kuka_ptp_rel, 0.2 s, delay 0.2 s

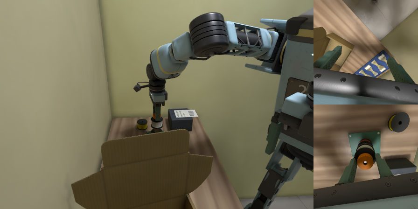R joints 117 -1 122 106 -96 -56 105, 341 -529 140, 0 -1 -100, -41 -91 1, 45. L joints 109 21 -81 99 97 -100 80, 429 51 337, 0 1 -100, 0 100 1, 110. Torso joints 492. Camera 813 119 602, -53 -72 -45, -81 59 1

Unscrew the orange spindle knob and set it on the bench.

R: PTP_REL {A1 -0.69, A2 -0.26, A3 -0.45, A4 -0.21, A5 0.24, A6 -0.60, A7 10.98}
R: GRIP(4.8)
L: PTP_REL {A1 -0.08, A2 0.00, A3 -0.03, A4 0.01, A5 -0.03, A6 0.03, A7 0.01}
